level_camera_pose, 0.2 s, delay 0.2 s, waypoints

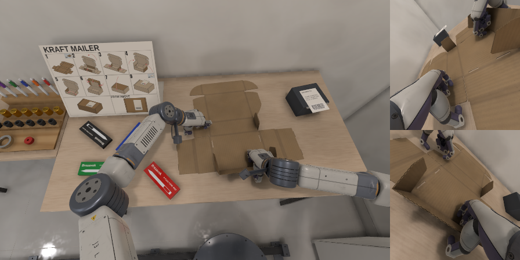R 211 725 210, 1 99 -16, -12 16 98, 32, tips 15 13 109, 16 77 108, 6 43 74, -10 40 66, -22 39 60. L 2 726 379, 9 99 4, -94 10 -32, 34, tips 15 -13 109, 15 -81 110, 6 -43 74, -10 -40 66, -21 -39 60. Base. Camera 728, -1 88 47, 100 2 0
R553681302501599484488516598032t500500500i500500500m500500500r500500500l500500500 L501682345509599504406510468034t500500500i500500500m500500500r500500500l500500500 B500500500

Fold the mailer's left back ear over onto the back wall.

R553683303502597477489523597025t501506497i501495500m500499500r500500501l501500501 L502682345509600503406510468034i500500501r500500501l501500500 B500501500
